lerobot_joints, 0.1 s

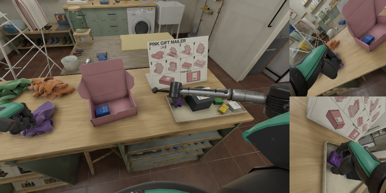R joints 52 59 -80 98 23 -78 87, 474 -366 21, -9 -21 -97, 80 -60 5, 59, tips 14 10 124, 24 84 125, 6 84 125, -9 40 66, -21 39 60. L joints 46 90 -58 134 46 -47 53, 420 271 195, 14 -3 -99, -98 15 -14, 0, tips 21 -44 80, 17 -47 124, 6 -44 75, -10 -40 66, -23 -39 60. Torso joints 366. Base. Head -19 46. Camera 87 -26 574, 64 -23 -73, -32 -95 1
{"right_j1.pos": 52.3, "right_j2.pos": 59.2, "right_j3.pos": -80.1, "right_j4.pos": 98.4, "right_j5.pos": 23.4, "right_j6.pos": -77.6, "right_j7.pos": 87.2, "right_grip.pos": 62, "right_thumb_x.pos": 14.2, "right_thumb_y.pos": 9.6, "right_thumb_z.pos": 124.4, "right_index_x.pos": 24.0, "right_index_y.pos": 84.0, "right_index_z.pos": 125.5, "right_middle_x.pos": 6.4, "right_middle_y.pos": 84.1, "right_middle_z.pos": 125.4, "right_ring_x.pos": -9.5, "right_ring_y.pos": 40.3, "right_ring_z.pos": 65.5, "right_little_x.pos": -20.9, "right_little_y.pos": 39.4, "right_little_z.pos": 59.7, "left_j1.pos": 45.8, "left_j2.pos": 90.4, "left_j3.pos": -57.9, "left_j4.pos": 134.4, "left_j5.pos": 46.0, "left_j6.pos": -46.6, "left_j7.pos": 52.6, "left_grip.pos": 0, "left_thumb_x.pos": 21.1, "left_thumb_y.pos": -44.2, "left_thumb_z.pos": 80.4, "left_index_x.pos": 17.4, "left_index_y.pos": -46.6, "left_index_z.pos": 124.1, "left_middle_x.pos": 5.9, "left_middle_y.pos": -43.6, "left_middle_z.pos": 74.6, "left_ring_x.pos": -9.8, "left_ring_y.pos": -40.3, "left_ring_z.pos": 66.1, "left_little_x.pos": -22.5, "left_little_y.pos": -38.6, "left_little_z.pos": 59.7, "t1.pos": 366.0, "forward.pos": 0.0, "left.pos": 0.0, "turn_left.pos": 0.0, "pan.pos": -18.8, "tilt.pos": 45.7}

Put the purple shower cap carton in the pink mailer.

{"right_j1.pos": 52.3, "right_j2.pos": 59.1, "right_j3.pos": -80.2, "right_j4.pos": 98.3, "right_j5.pos": 23.2, "right_j6.pos": -77.5, "right_j7.pos": 87.3, "right_grip.pos": 40, "right_thumb_x.pos": 15.2, "right_thumb_y.pos": 21.2, "right_thumb_z.pos": 124.4, "right_index_x.pos": 24.0, "right_index_y.pos": 72.0, "right_index_z.pos": 125.5, "right_middle_x.pos": 6.3, "right_middle_y.pos": 72.2, "right_middle_z.pos": 125.4, "right_ring_x.pos": -9.6, "right_ring_y.pos": 39.8, "right_ring_z.pos": 64.8, "right_little_x.pos": -21.4, "right_little_y.pos": 39.2, "right_little_z.pos": 59.0, "left_j1.pos": 45.8, "left_j2.pos": 90.3, "left_j3.pos": -57.9, "left_j4.pos": 134.4, "left_j5.pos": 46.0, "left_j6.pos": -46.7, "left_j7.pos": 52.6, "left_grip.pos": 0, "left_thumb_x.pos": 21.1, "left_thumb_y.pos": -43.7, "left_thumb_z.pos": 80.5, "left_index_x.pos": 17.1, "left_index_y.pos": -48.0, "left_index_z.pos": 125.1, "left_middle_x.pos": 5.9, "left_middle_y.pos": -43.6, "left_middle_z.pos": 74.5, "left_ring_x.pos": -9.8, "left_ring_y.pos": -40.3, "left_ring_z.pos": 66.6, "left_little_x.pos": -22.5, "left_little_y.pos": -38.6, "left_little_z.pos": 60.4, "t1.pos": 365.9, "forward.pos": -0.1, "left.pos": -0.1, "turn_left.pos": 0.0, "pan.pos": -18.7, "tilt.pos": 45.7}
